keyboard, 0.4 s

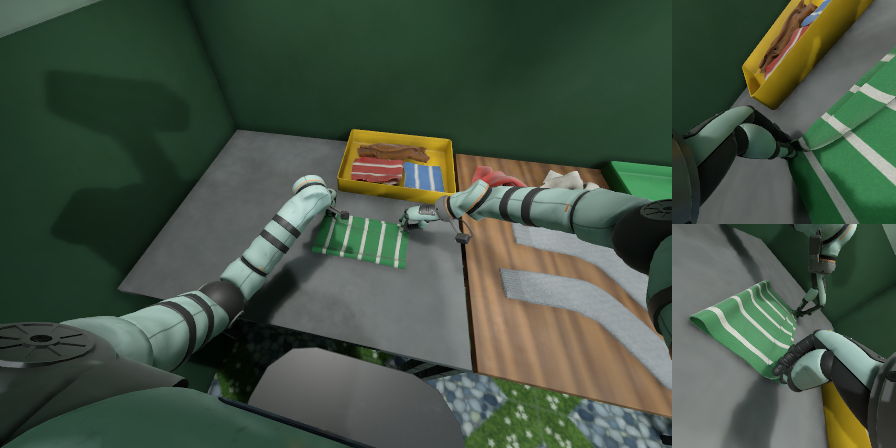R 190 583 392, -13 99 5, -93 -14 35, 0, tips 11 48 96, 17 38 101, 4 35 96. L -32 582 461, 0 100 0, -22 0 -98, 0, tips 13 -36 106, 17 -44 106, 3 -39 105. Base. Head 14 49. Camera 1382, -2 81 58, 100 3 0

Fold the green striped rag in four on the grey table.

R> d4 r15 s2 k1 z19
